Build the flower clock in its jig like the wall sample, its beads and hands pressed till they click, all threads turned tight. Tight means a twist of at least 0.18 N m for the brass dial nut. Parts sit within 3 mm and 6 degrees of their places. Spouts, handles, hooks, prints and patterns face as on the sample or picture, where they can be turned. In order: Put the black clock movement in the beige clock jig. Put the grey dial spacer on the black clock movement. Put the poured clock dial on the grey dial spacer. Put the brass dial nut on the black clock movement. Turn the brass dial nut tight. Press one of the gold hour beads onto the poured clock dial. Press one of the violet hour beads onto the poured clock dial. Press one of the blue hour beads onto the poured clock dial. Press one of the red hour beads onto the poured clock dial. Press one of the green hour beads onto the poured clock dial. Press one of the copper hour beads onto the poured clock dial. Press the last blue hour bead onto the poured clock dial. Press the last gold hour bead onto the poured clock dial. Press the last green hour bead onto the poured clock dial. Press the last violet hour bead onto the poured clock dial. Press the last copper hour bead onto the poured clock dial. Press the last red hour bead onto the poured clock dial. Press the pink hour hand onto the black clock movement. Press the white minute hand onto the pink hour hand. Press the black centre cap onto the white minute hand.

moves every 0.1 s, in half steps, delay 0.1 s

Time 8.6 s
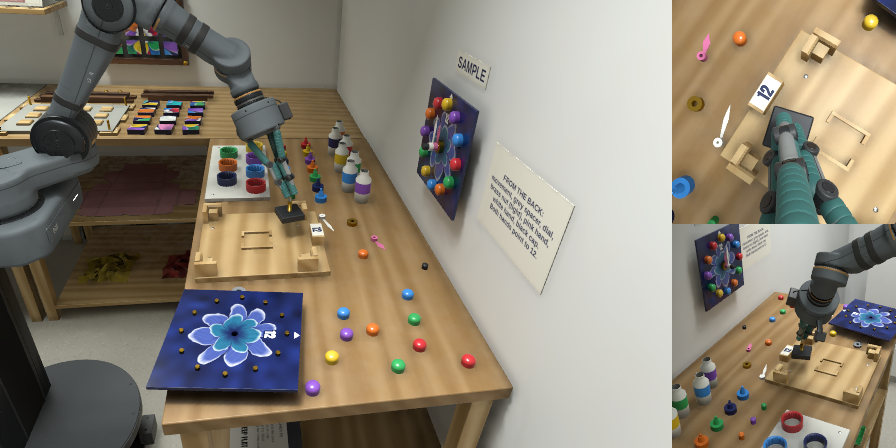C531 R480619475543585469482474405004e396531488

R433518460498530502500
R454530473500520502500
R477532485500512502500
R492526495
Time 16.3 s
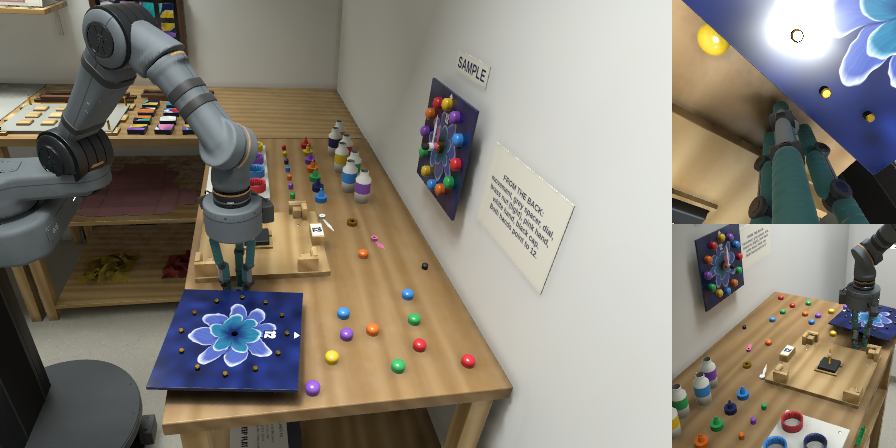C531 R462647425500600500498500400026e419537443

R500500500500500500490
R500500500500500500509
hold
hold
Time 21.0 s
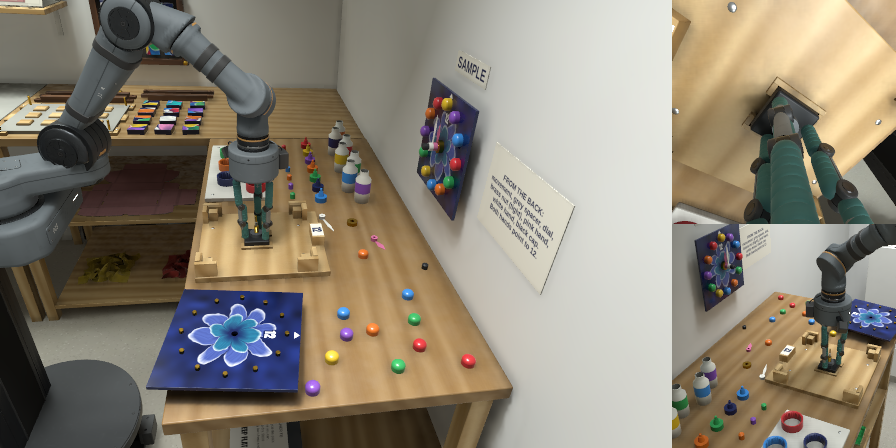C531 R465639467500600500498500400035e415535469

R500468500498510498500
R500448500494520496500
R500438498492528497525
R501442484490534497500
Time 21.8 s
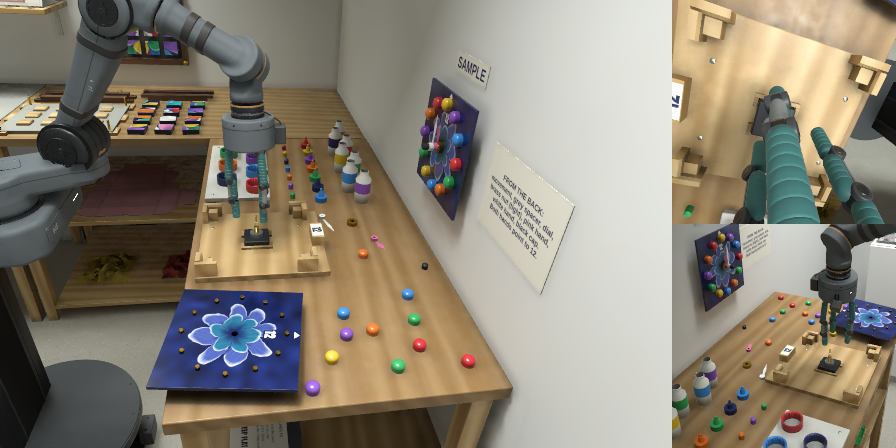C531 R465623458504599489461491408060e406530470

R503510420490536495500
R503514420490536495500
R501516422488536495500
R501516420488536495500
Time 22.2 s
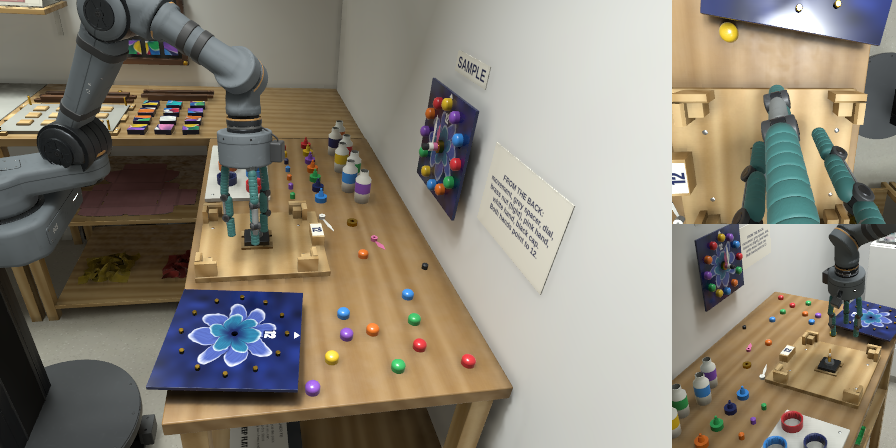C531 R466625441504598480437487423060e408531465

R501514422490536495500
R501514426490534495500
R502514434490530495500
R499512456492520497500
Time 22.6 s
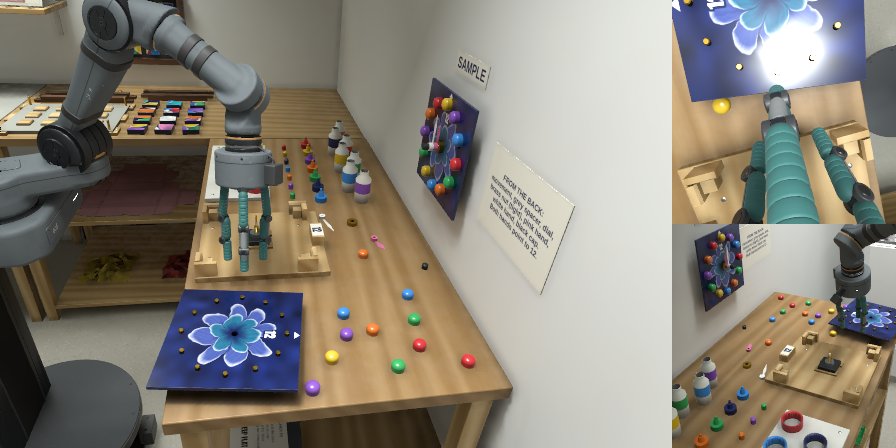C531 R466628424501596472419484443060e412533460

R499510476496512496500
R499506490498506498500
R502504496
hold
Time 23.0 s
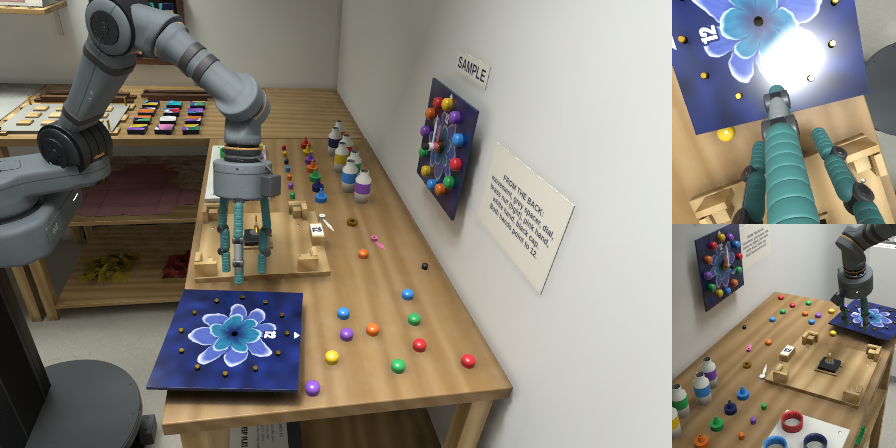C531 R466630419500595469414485451060e414535457

hold
hold
R500510498
R502522494
R501532492
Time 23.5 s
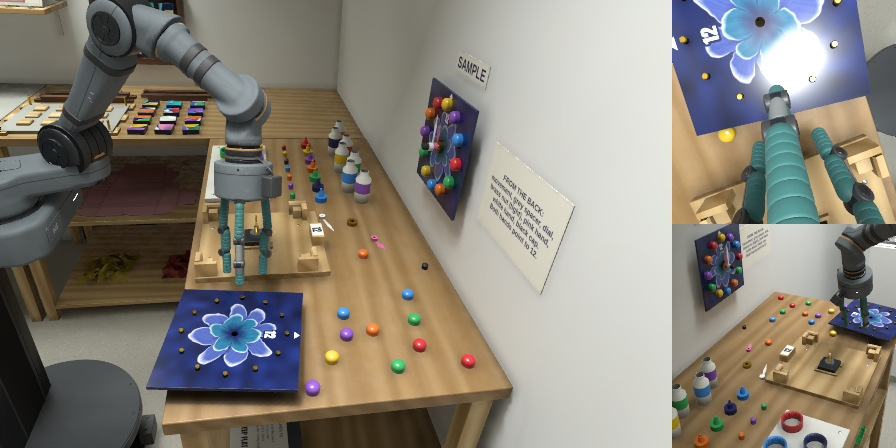C531 R466631419501595469414484451060e415535457

R501532490
R500526492
R500520494
hold
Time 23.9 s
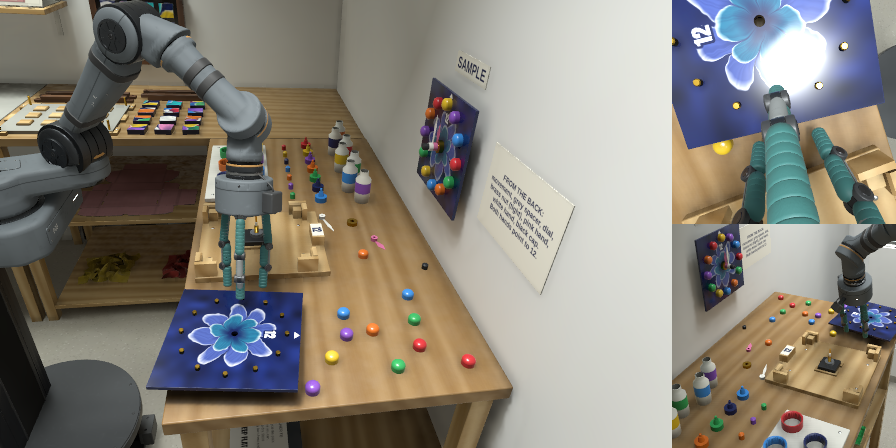C531 R466638417500595469415484451060e418538455

R500504498
hold
R500502500500498500460
R500500500500498500460
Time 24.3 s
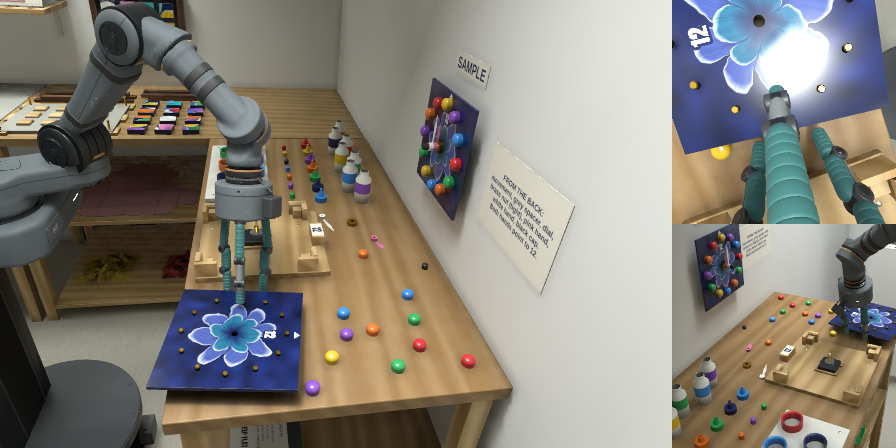C531 R466639416501595469415484450060e418538455

R500500500500500500460
R500500500500500500460
R500500500500500500460
R500500502500500500490
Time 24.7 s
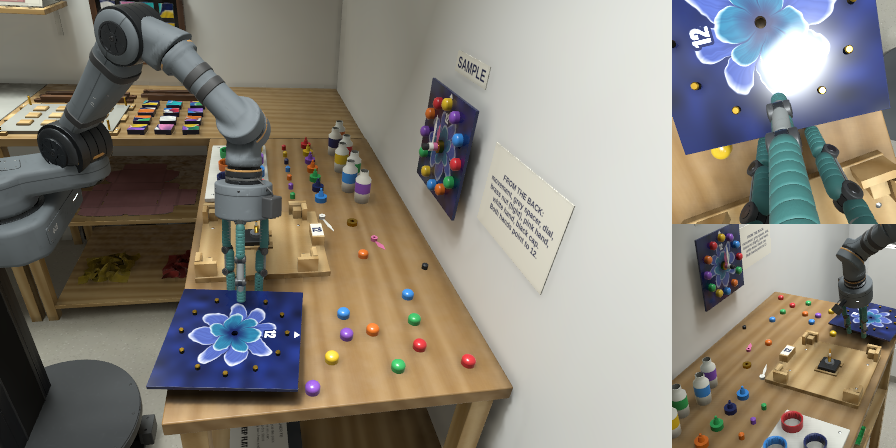C531 R466639416501595469415484450043e418538455

R500500502500500500490
R500500502500500500490
hold
hold
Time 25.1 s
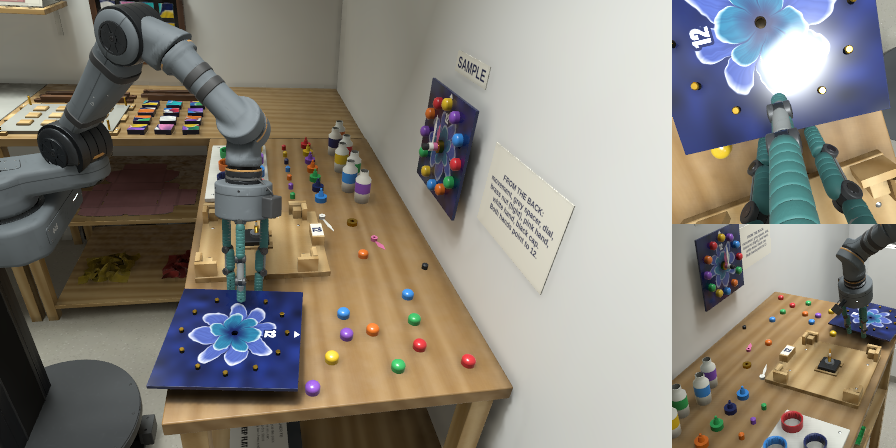C531 R466639417501595469415484450042e418538455

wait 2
R500490500
R500476502
R501464510
R498458524498498500500
R495460548498496500500
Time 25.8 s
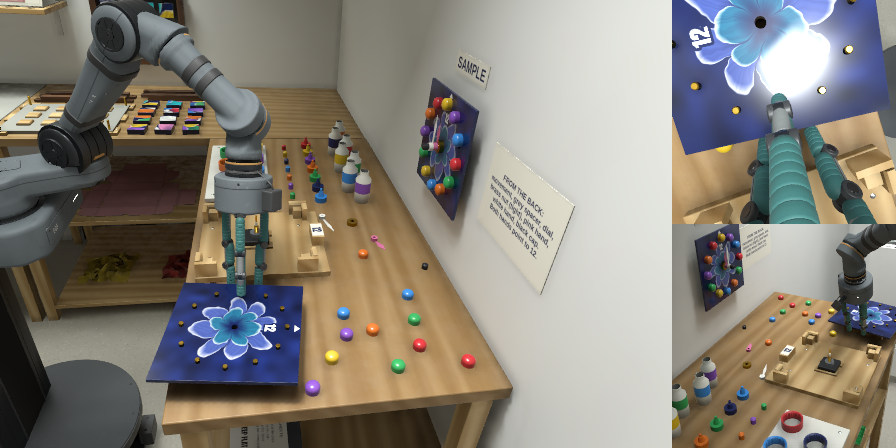C531 R466635418501595470415485450042e416536456

R494464570498496500500
R495468584498496500500
R494470591498494500500
R494472593498494500500
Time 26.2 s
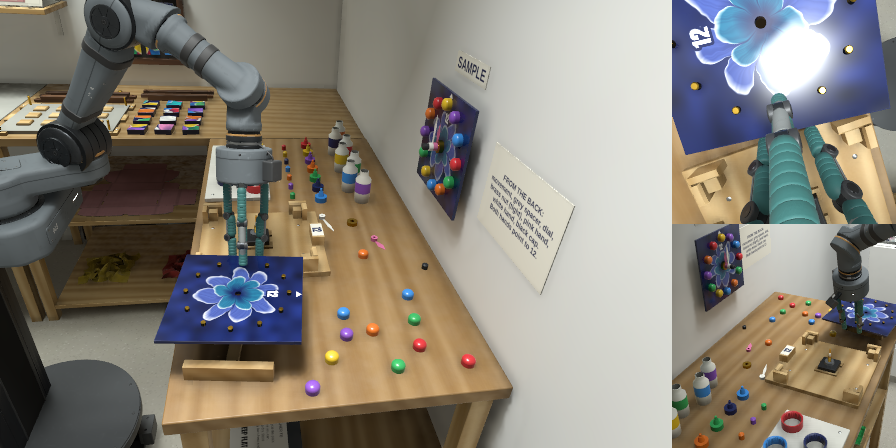C531 R465627431502595470416485448042e411533464

R492476595498496500500
R494482597500496500500
R492488597500494500500
R492492597500494500500
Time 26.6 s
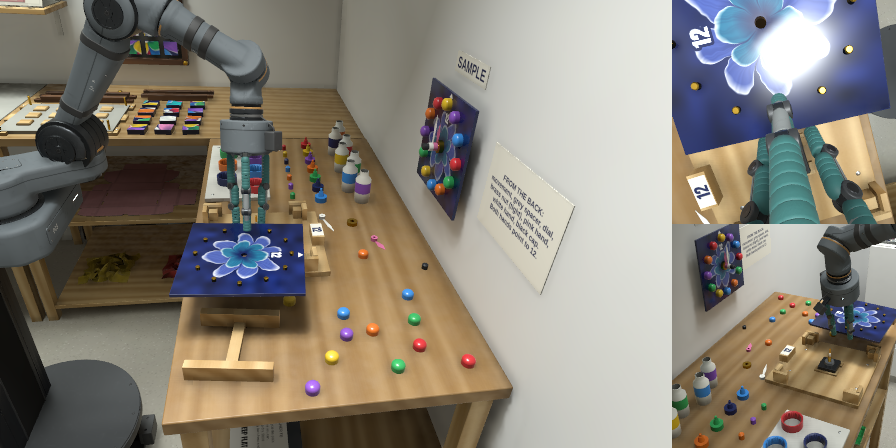C531 R464622452503595469418485445042e406531474

R494496597500494500500
R494500597
R492502595498496500500
R491500587498494500500
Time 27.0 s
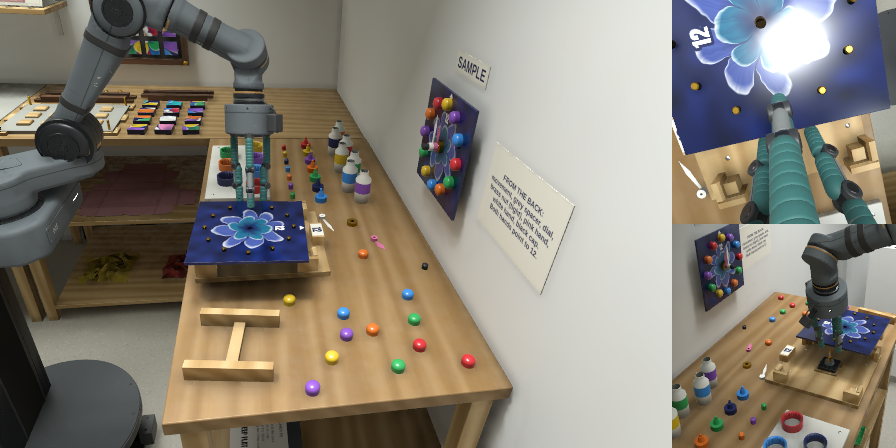C531 R462621470504595470420485442042e404532484

R493498577
R496500560500496500500
R497504546
R498508528
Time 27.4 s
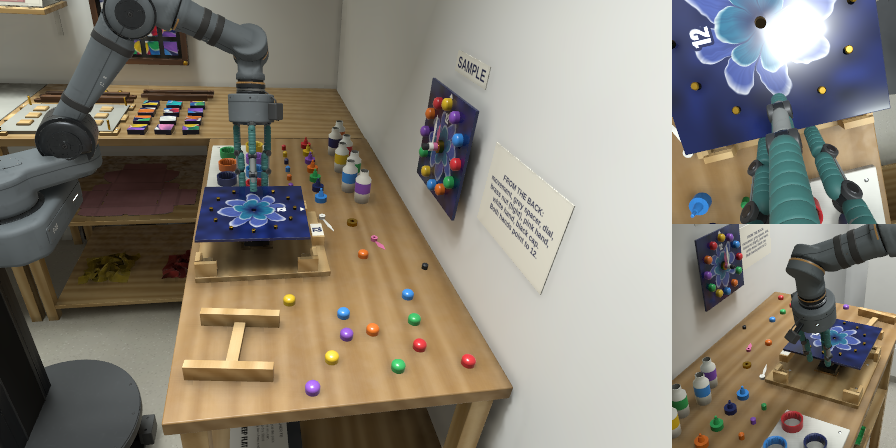C531 R460622489505595469422484439042e404535492

R501510512
R500508502
R500504500
hold
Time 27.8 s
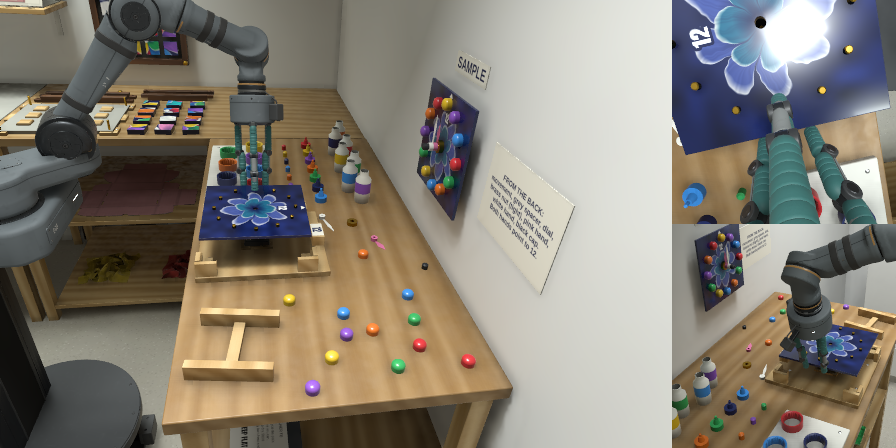C531 R460624493505595470422484439042e405536495

R500500500
hold
hold
R500510500
R500522500500498498500e499508508
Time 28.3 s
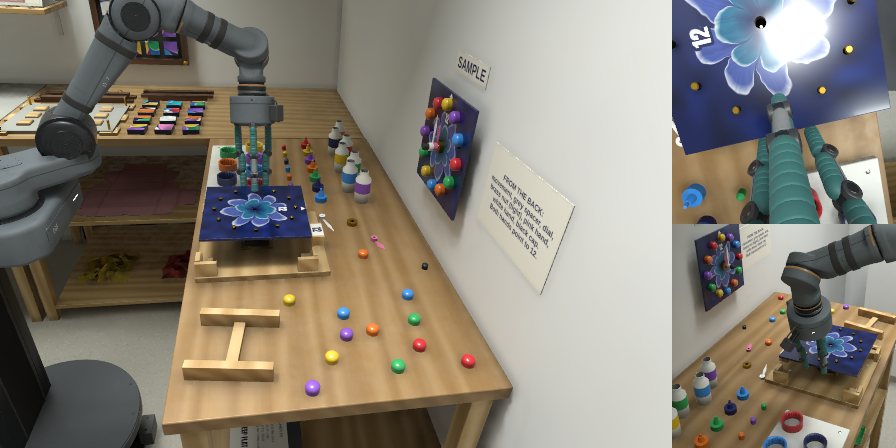C531 R460624493505595470422484439042e405536495

R500530500e499508508
R498530500e504508508
R500526498e506508508
R500522498
